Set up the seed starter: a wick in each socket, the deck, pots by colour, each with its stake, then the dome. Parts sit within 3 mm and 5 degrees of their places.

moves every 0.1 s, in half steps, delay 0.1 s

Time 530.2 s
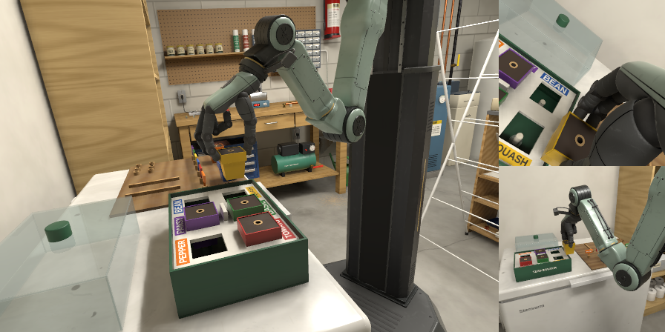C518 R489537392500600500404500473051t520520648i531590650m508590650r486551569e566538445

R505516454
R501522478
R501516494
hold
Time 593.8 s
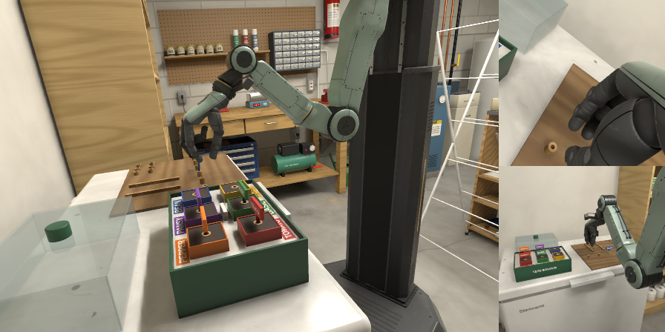C518 R468547429500600499404499474018t519538648i531575650m509575650r486548579e566539457

R459516600503498499500
R461518596
R463518587
R475518561
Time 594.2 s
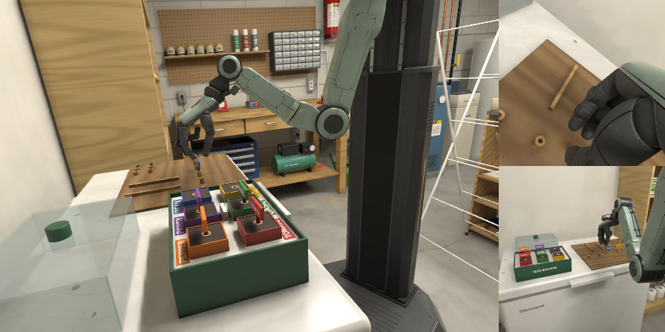C518 R459551451500600500404500472018t519538648i531575650m509575650r486548579e561538462

R487514534
R497508512
R499502502
hold
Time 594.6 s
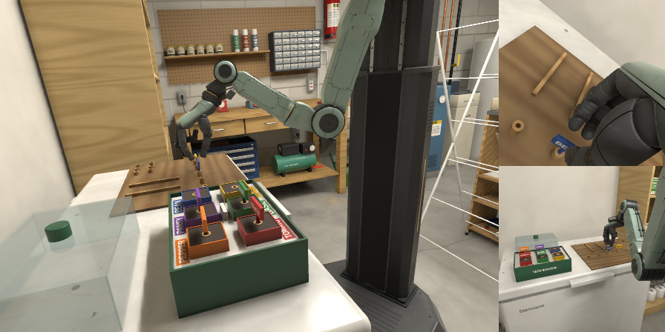C518 R457554458500600500404500473018t519538648i531575650m509575650r486548579e559537465

hold
R500522500i500497499m500497499
R500542500t500504500i500493499m500494499
R503532499i500494500
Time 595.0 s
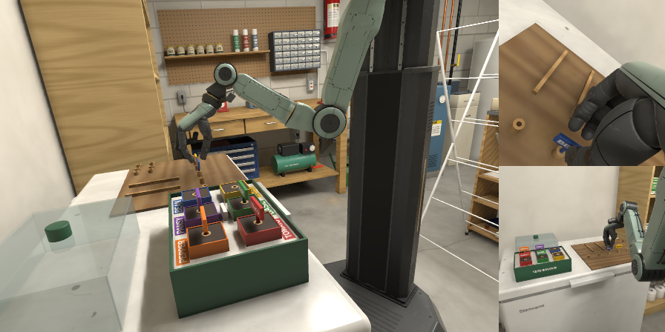C518 R457557458500600500404500473016t519538648i531573650m509574650r486548579e560538464

Ri500496500m500495500
R500500500t500503500i500495500m500496500
Rt500503500i500495500m500496500
Rt500504500i500495500m500495500
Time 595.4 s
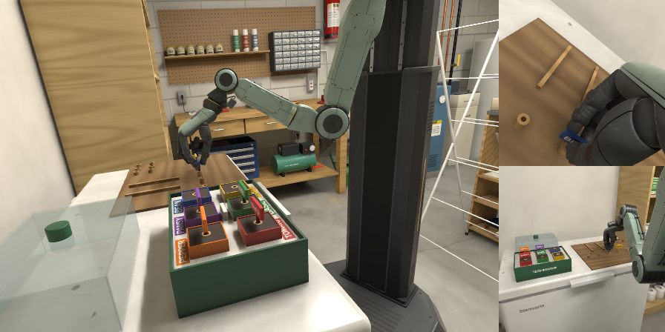C518 R457560458500600500404500473005t519542648i531566650m509567650r486548579e562538464

Rt500499500i500499500m500498500
R500494500t501503499i499498499m499499499r500500499
R500486500t501504499r500501497
R500472500t501506498i499497499m500499499r500500496
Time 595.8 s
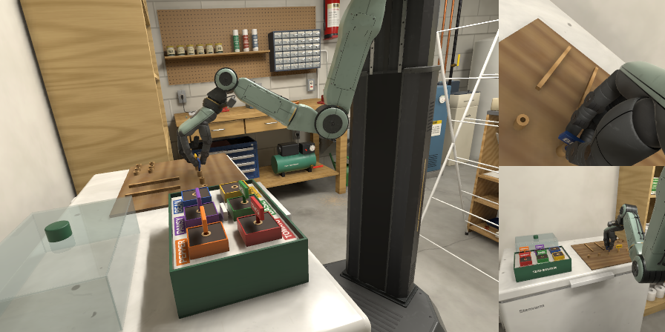C518 R457559458500600500404500473003t519542649i531564650m508565650r486548579e562538464

R501460498t500505499
R503458484r500501497
R507462466
R511466437
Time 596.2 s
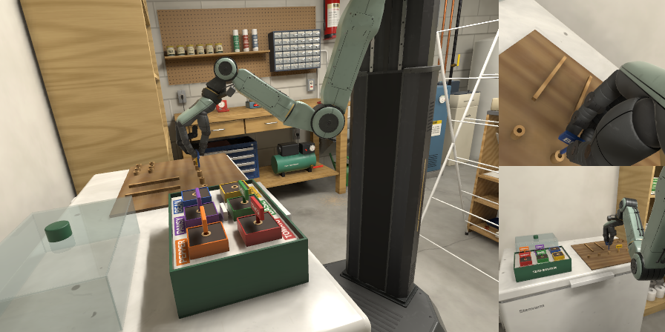C518 R457551455500600500404500473003t519543649i531564650m509566650r486549574e559537464

R515470413
R518476401
R517478398
R517482398498500499500
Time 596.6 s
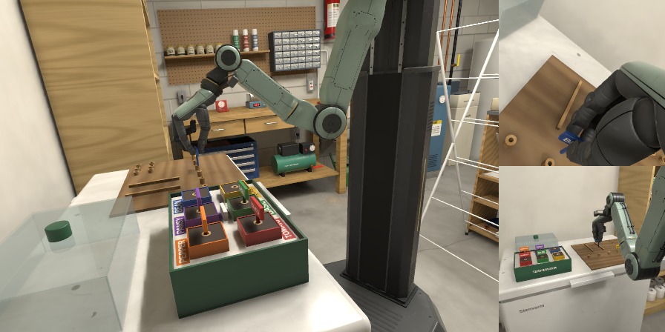C518 R461545436500600501404500473003t519543649i531564650m509566650r486550574e558537459

R517484398
R518484396
R518486396
R518486396
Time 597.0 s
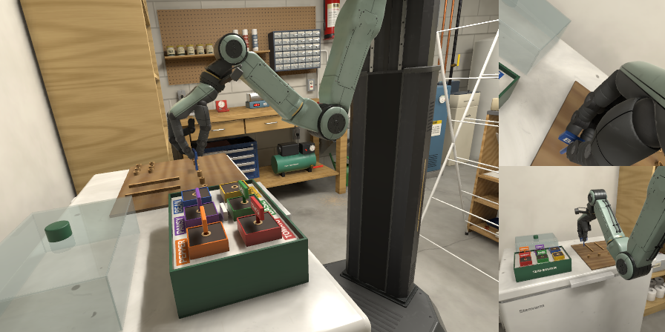C518 R464541414500600500404500473003t519543649i531564650m509566650r486550574e556536451

R517486398
R519486399
R519488399
R517490404
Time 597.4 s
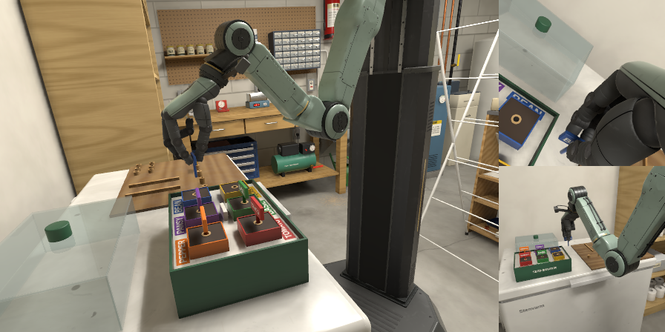C518 R468538391500600500404500473002t519543649i531564650m509566650r486550574e554533442

R515494417
R510500443
R504504471
R502504490
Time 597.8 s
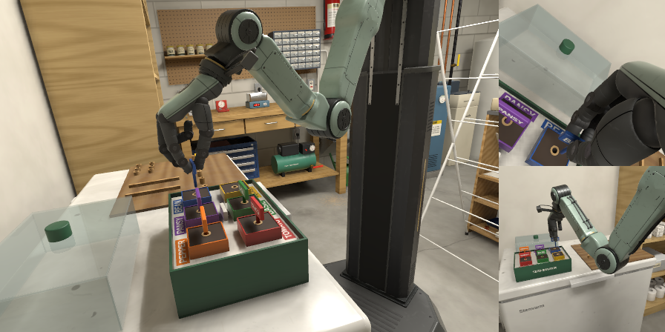C518 R471537375500600501404500473002t519543649i531564650m509566650r486550574e552530433

R501502498
hold
hold
R497502501499508502500
R497504501497512501500
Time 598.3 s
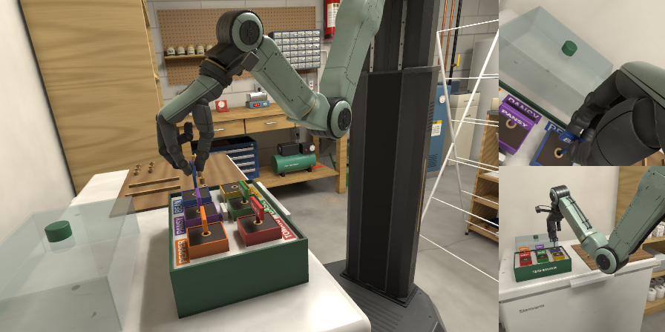C518 R471538375500600500404500473002t519543649i531564650m509566650r486550574e552530433

R498508499498508499500
R500510500
R500512500
R500516500
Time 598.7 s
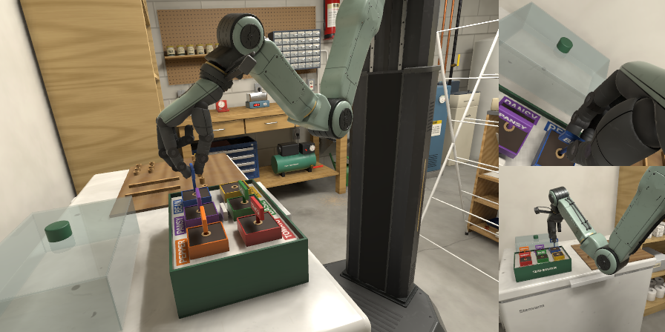C518 R471539375500600499402500479002t519543649i531564650m509566650r486550574e553531433

R500522500
R500526500
R500518500
hold
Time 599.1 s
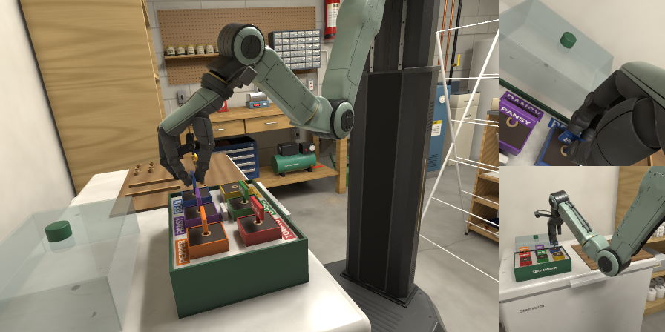C518 R471544375500600499402500479002t519543649i531564650m509566650r486550574e555532434

hold
hold
hold
Rt500502500i500499500
Rt501500500i500499500m500499500
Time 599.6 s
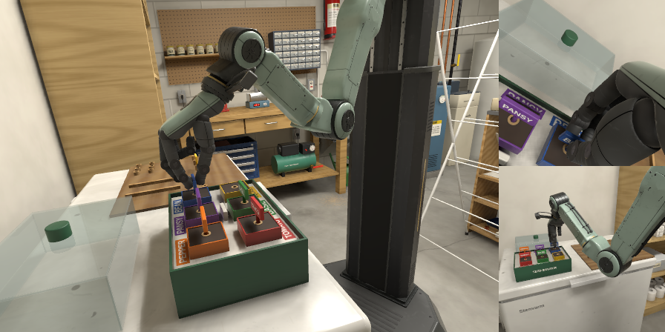C518 R471545375500600499402500479003t519543649i531564650m509566650r486550574e555532434

Rt500499500i500501500m500501500
hold
Rt500499500i500502500m500502500
Rt500499500m500502500
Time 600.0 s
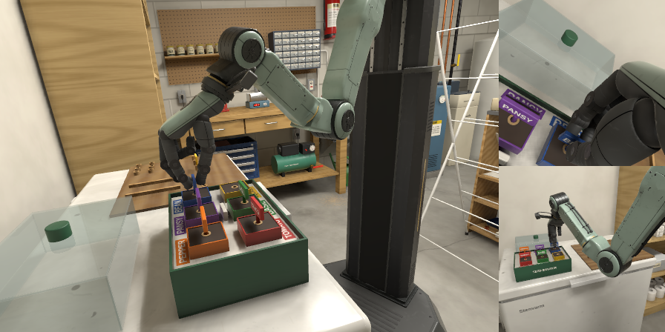C518 R471545375500600499402500479005t519542649i531565650m509567650r486550574e555532434

Rt500495500i500505500m500505500
Rt500495500i500509500m500507500r500499503
Rt500497500r500499504
Ri500504500r500499505
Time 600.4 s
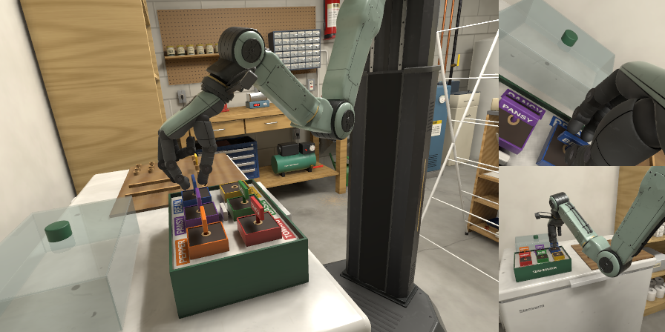C518 R471545375500600499402500479016t519537649i531572650m509573650r486549575e555532434

hold
hold
Rt500501500r500500501
hold
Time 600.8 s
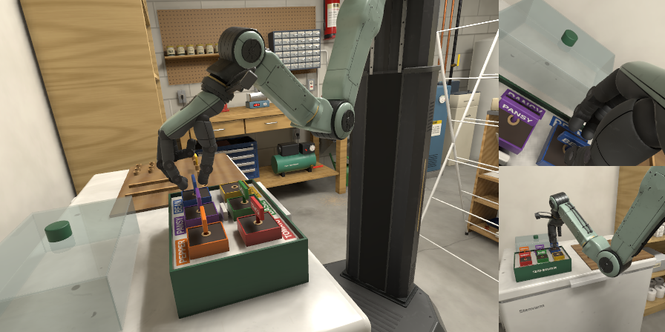C518 R471545375500600499402500479018t519537649i531575650m509575650r486549579e555532434

hold
hold
hold
R500482500
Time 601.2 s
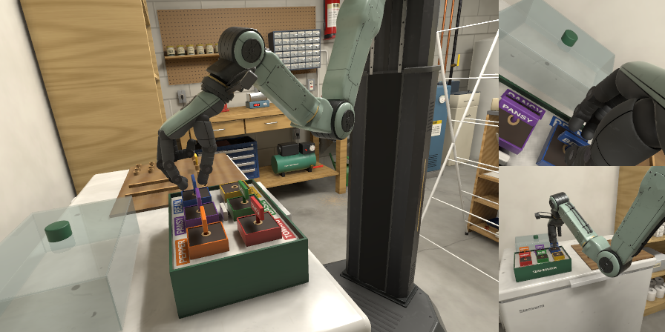C518 R471545375500600499402500479018t519538649i531575650m509575650r486549580e555532434

R500468504
R497472521
R492486542
R485498572
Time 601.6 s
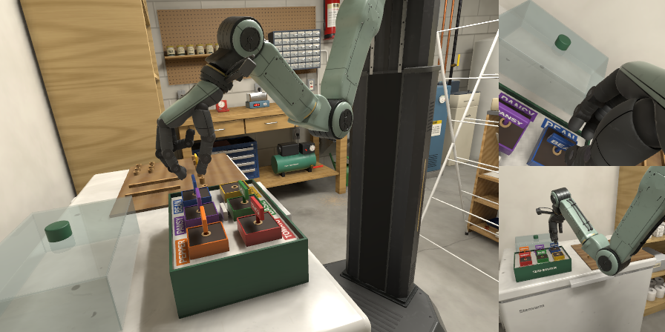C518 R470539378500600499402500478018t519538649i531575650m509575650r486548580e554531434

R481504595500498500500
R481508606
R480512607502498501500
R481514606503498499500
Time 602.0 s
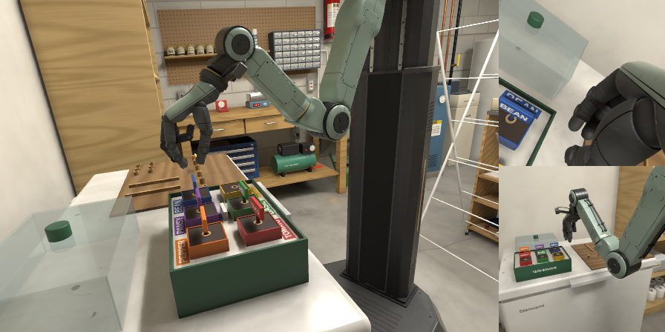C518 R466541398500600498403499477018t519538649i531575650m509575650r486548580e555534443

R479514605503498499500
R478516607500498500500
R478514607500498500500
R480514607502498501500
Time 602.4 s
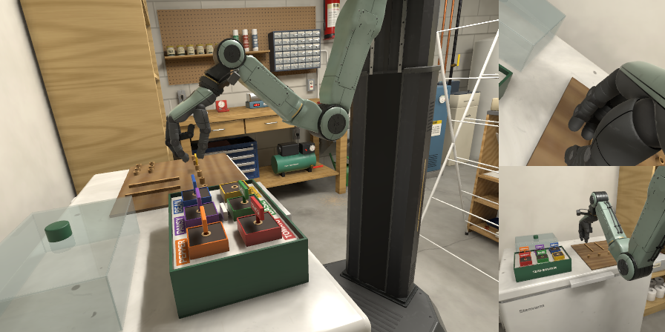C518 R462544422500600499403500475018t519538649i531575650m509575650r486548580e557536453

R481516606
R481516606502498501500
R478516607
R478516607
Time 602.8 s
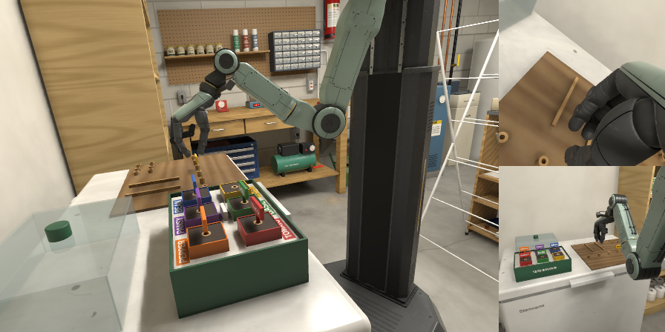C518 R457547445500600499404499474018t519538649i531575650m509575650r486548580e558537460

R479516605501498498500
R482516599
R485518587502498501500
R488518560
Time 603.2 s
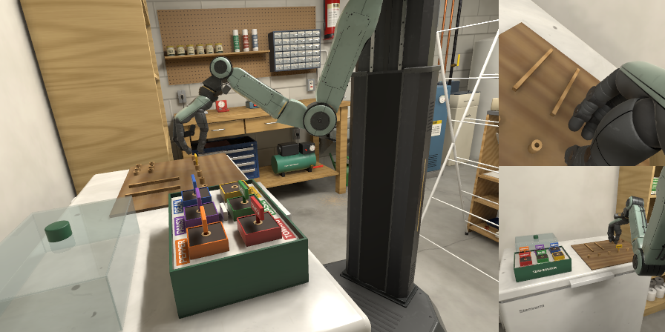C518 R453551468501600499404500472018t519538649i531575650m509575650r486548580e555536467

R493516534
R499510513
hold
R500500500
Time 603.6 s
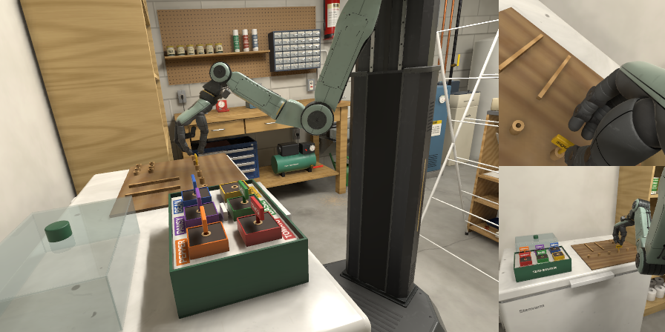C518 R452554475500600500404500472018t519538649i531575650m509575650r486549580e554535470

hold
hold
hold
R501522498500502500500t500504500i500495500m499497500
R501540498t500506500i500494500m499495500
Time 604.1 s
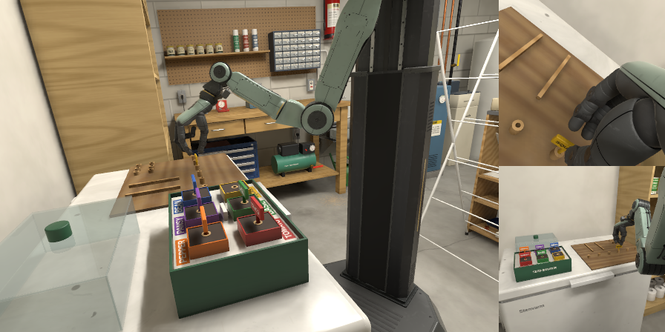C518 R452554475500600500404500472017t519538649i531574650m509575650r486548580e554535470

R500530500t500506500i500493500m500495500
R500508500t500505500i500493500m500495500
Rt500505500i500493500m500495500
Rt500501500i500495499m500495500
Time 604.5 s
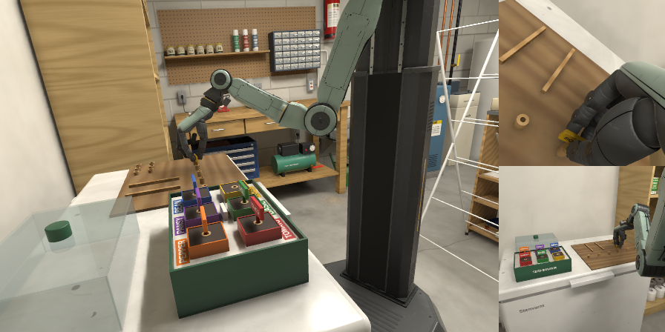C518 R452559475500600500404500473004t519544649i531566651m508569650r486549580e556536470

Rt501504498m500499499
Rt501506498r500500497
R500496500i499498499r500500496
R500486500
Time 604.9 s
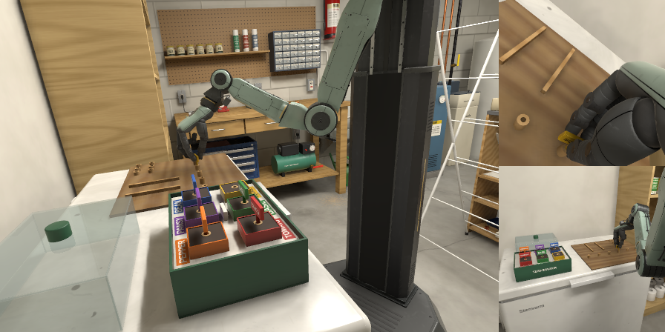C518 R452559475500600500404500473003t519544649i532564651m508568650r486549578e556536469

R500470500m500498499r500501497
R501460498
R506458483
R515464463
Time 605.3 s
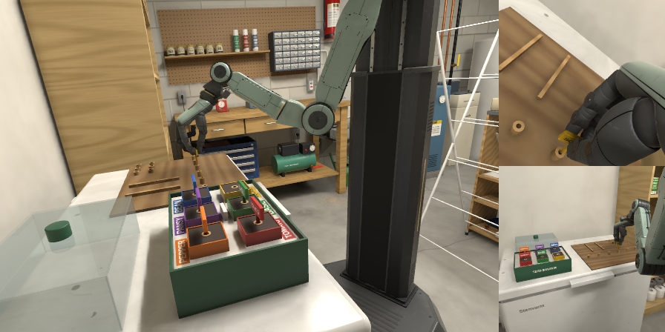C518 R452553474500600500404500473002t519545649i531565651m508568650r486550574e554535470

R528470434
R538474412
R540478402500502500500
R541482400
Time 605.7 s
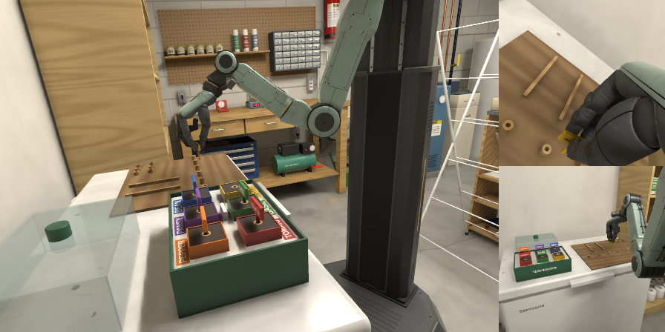C518 R459546458500600500404500473002t519545649i531565651m508568650r486550574e557536466

R541484400
R541486400
R541486398
R541488398
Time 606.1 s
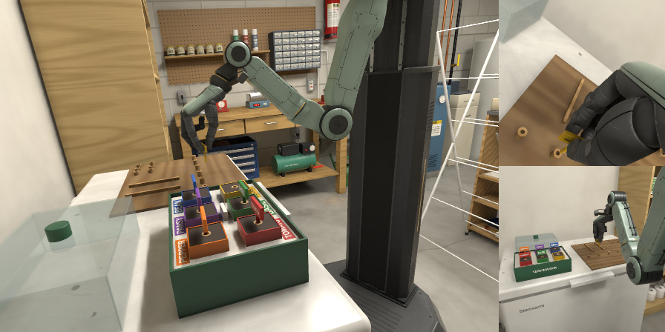C518 R468543436499600500403500474002t519545649i531565651m508568650r486550574e562538459

R541488398498502499500
R541488400
R541486400
R541486398
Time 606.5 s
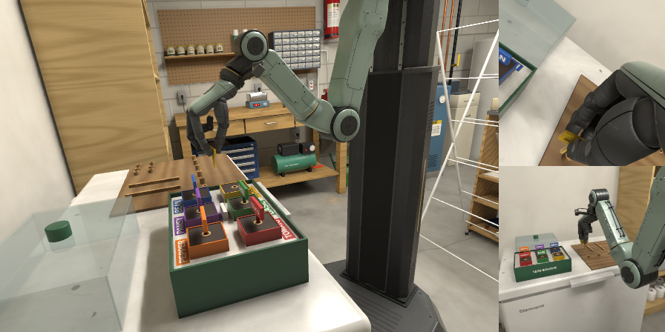C518 R477540414499600500403499475002t519545649i531565651m508568650r486550574e565538453

R541488398
R541490400
R538490405
R533494416500502500500
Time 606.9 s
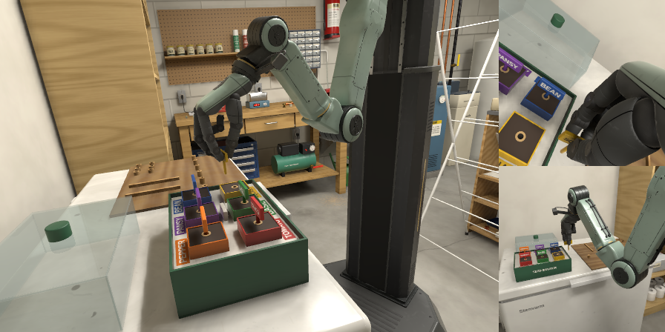C518 R486537392499600500403500475002t519545649i531565651m508568650r486550574e565537445

R524500443
R514506469
R505506489
R501502498
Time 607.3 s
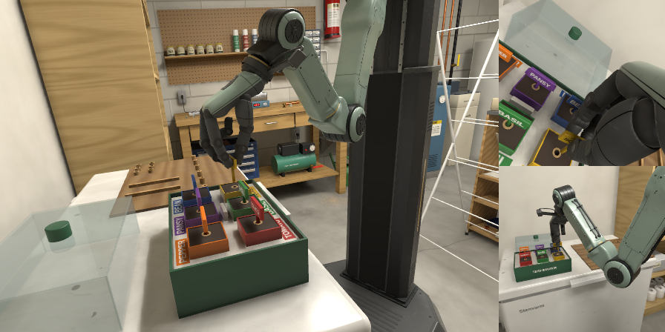C518 R490538380499600501403500476002t519545649i531565651m508568650r486550574e565536439

R500500500498498499500
hold
hold
hold
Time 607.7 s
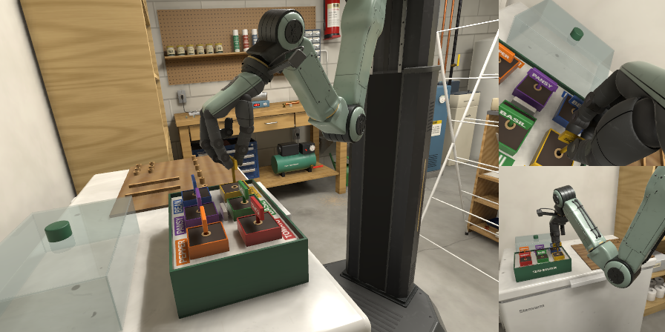C518 R490538380500600500403500475002t519545649i531565651m508568650r486550574e565536439

hold
R499500502
hold
R499498502
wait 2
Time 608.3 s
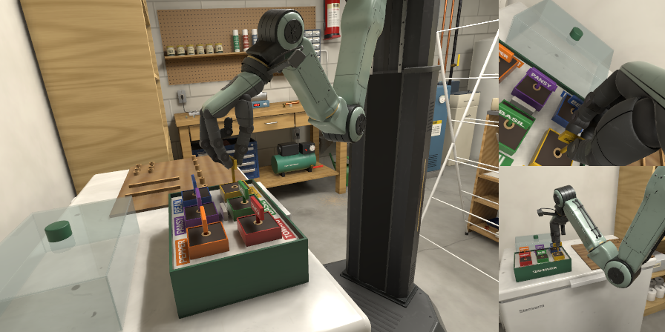C518 R490538381500600500403500475002t519545649i531565651m508568650r486550574e565536439

hold
R500502500498512499500
R500506500498522499500
R500508500500516500500
R500510500
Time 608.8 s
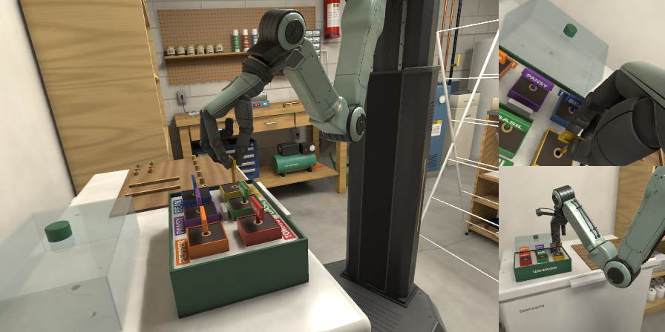C518 R490538381500600499401500483002t519545649i531565651m508568650r486550574e565536439

R500514500
R500516500
R500522500
R500526500
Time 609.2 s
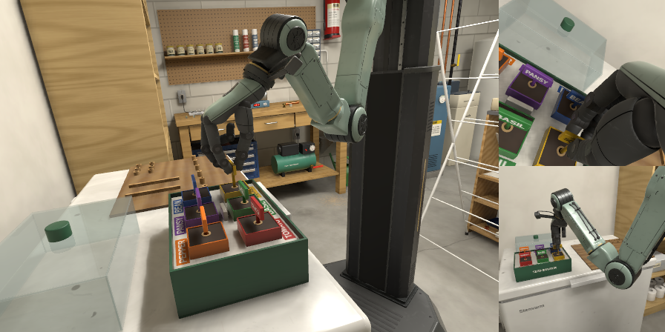C518 R490541381500600499401500486002t519545649i531565651m508568650r486550574e566536439

R502518501
hold
R500500500
hold
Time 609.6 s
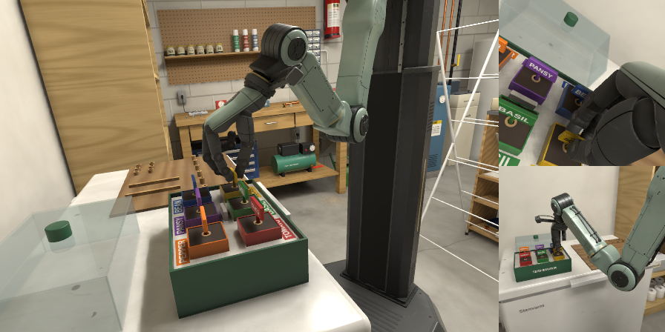C518 R490545381500600499401500486002t519545649i531565650m508568650r486550574e568537441

Rt501504499i499498499r500500499
Rt500501500i500499500m500499500
Rt500499500i500501500m500501500r500500501
Rr500500501
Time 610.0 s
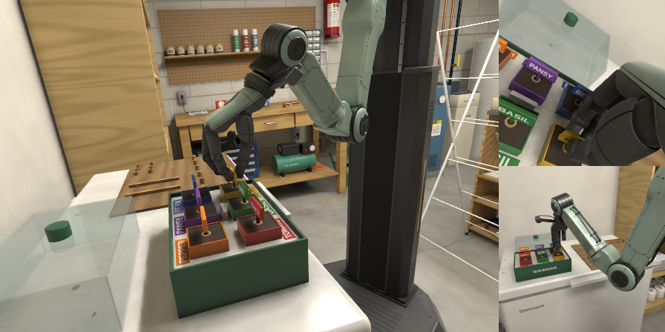C518 R490545381500600499401500486003t519544649i531565651m508568650r486550573e568537441

Rt500499500i500501500m500501500
Rt500499500i500501500m500502500
Rt500497500i500503500m500503500
Rt500494500i500508500m500507500r500500501
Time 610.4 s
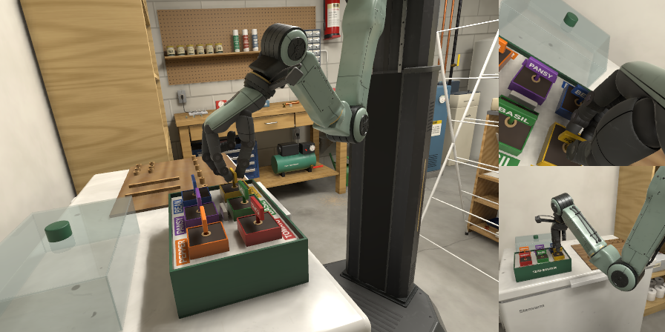C518 R490545381500600499401500486006t519543649i531566651m508570650r486550574e568537441

Ri500508500m500505500r500499503
Rt501497500m500502500r500499504
hold
Rr500500502
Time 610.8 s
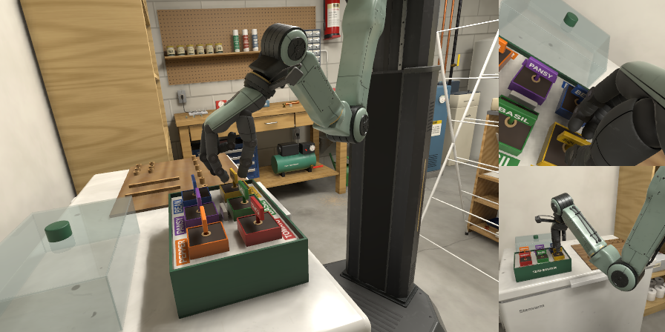C518 R490545381500600499401500486018t519537649i531574651m509576650r486549577e568537441

hold
Rr500500501
hold
hold
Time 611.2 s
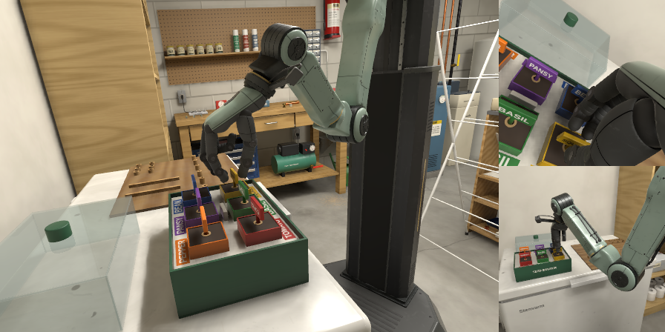C518 R490545381500600499401500486018t520537649i531575651m508575650r486549579e568537441

R500482500t500498499i500502499m500502500
R496466498t500494499i500506499m500506500
R483466490t500491500i500509500m500509500
R464476477500498500500t500489500i500511500m500510500
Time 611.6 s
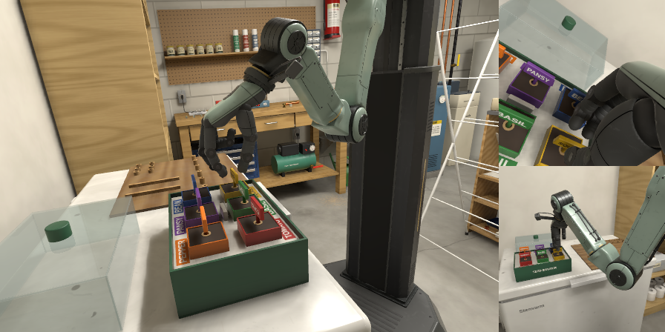C518 R490541380500600499401500486023t520535648i531577650m508577650r486549580e566536439

R438488461500496500500
R419494450500496500500t500496500
R410498446500494500500
R409500444499494502500
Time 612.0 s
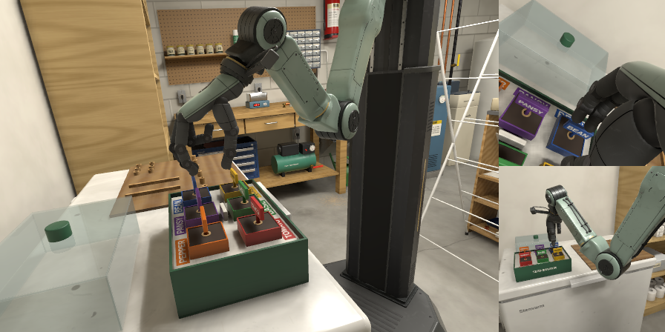C518 R478538373500600499401500484043t519525648i531588650m509587650r486549580e556531431

R410502446499494502500
R408502446499494502500
R409504444499494502500
R411506445
